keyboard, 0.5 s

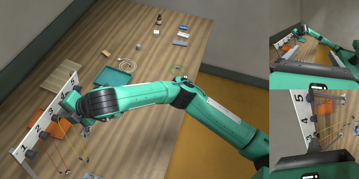R -221 663 448, -71 66 27, 61 75 -24, 0. L -53 455 54, 22 31 93, 97 -1 -23, 110. Base. Camera 1079, 1 77 64, 100 -1 0

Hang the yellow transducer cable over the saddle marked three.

R> a28 f7 s4
